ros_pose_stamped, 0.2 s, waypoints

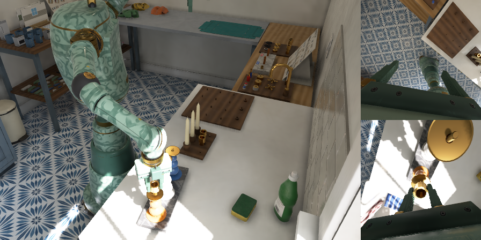R 322 -716 174, 0 0 -100, 95 31 0, 33. L 482 307 493, 1 0 -100, 0 -100 0, 110. Base. Camera 391 -1401 945, 2 81 -59, 100 -2 1
right_pose: {position: {x: 0.3223, y: -0.7162, z: 0.1741}, orientation: {x: -0.588, y: -0.809, z: 0.000, w: 0.000}}
right_gripper: {position: 0.0328}
left_pose: {position: {x: 0.4819, y: 0.3073, z: 0.4930}, orientation: {x: 1.000, y: 0.002, z: 0.007, w: 0.002}}
left_gripper: {position: 0.1100}
base: {forward: 0.0000, left: 0.0000, turn_left: 0.000}

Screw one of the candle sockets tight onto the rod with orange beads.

right_pose: {position: {x: 0.3227, y: -0.7163, z: 0.1727}, orientation: {x: -0.723, y: -0.690, z: 0.000, w: 0.000}}
right_gripper: {position: 0.0248}
left_pose: {position: {x: 0.4823, y: 0.3072, z: 0.4933}, orientation: {x: 1.000, y: 0.001, z: 0.002, w: 0.000}}
base: {forward: -0.0003, left: -0.0006, turn_left: 0.000}
